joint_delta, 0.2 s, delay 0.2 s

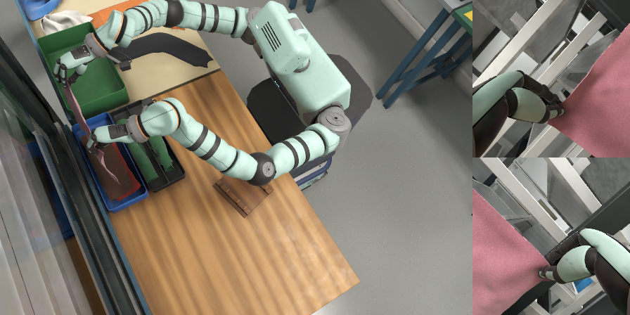R joints 120 52 -50 66 70 -79 61, 793 -167 1121, 54 2 -84, 84 3 54, 0, tips 13 33 105, 18 42 105, 4 42 105. L joints 120 36 -43 59 61 -77 57, 795 48 1121, 56 -10 -82, -81 15 -57, 0, tips 17 -37 104, 20 -44 106, 4 -38 104. Torso joints 74. Base. Camera 741 506 1938, -27 -31 -91, -87 49 8

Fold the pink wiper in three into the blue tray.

R499468491440464535487500t503525489i498485493m500491496 L501476493435478558460500t498479490i497515493m500503498 B500500500
